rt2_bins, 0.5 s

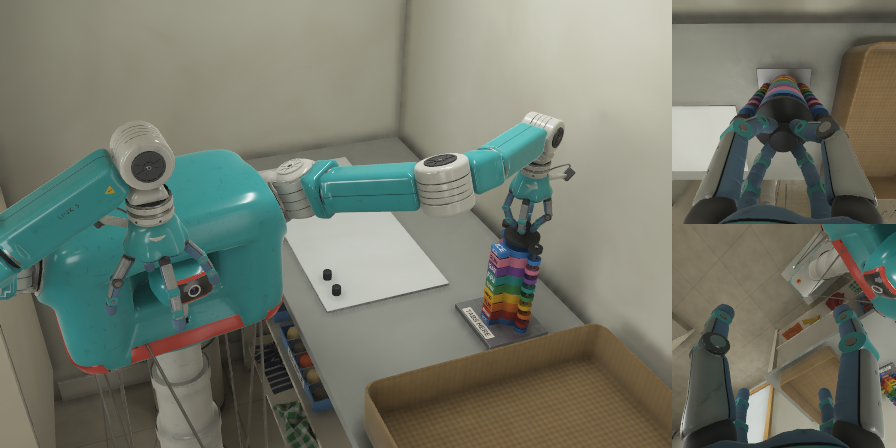R 346 -78 1313, 0 0 -100, 0 100 0, 126, tips 0 -73 123, 72 0 123, 0 72 123, -72 0 123. L 226 709 1122, 0 -1 -100, 80 60 -1, 22, tips 0 17 123, 18 0 123, 0 -19 123, -17 0 123. Base. Camera 1149 -239 1925, -74 40 -54, 47 88 0

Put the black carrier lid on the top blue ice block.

0 128 128 128 128 128 128 0 128 128 128 128 128 128 128 128 128 128 128 128 128 128 119 128 128 128 204 128 147 139 154 128 145 126 101 145 103 128 143 128 128 128
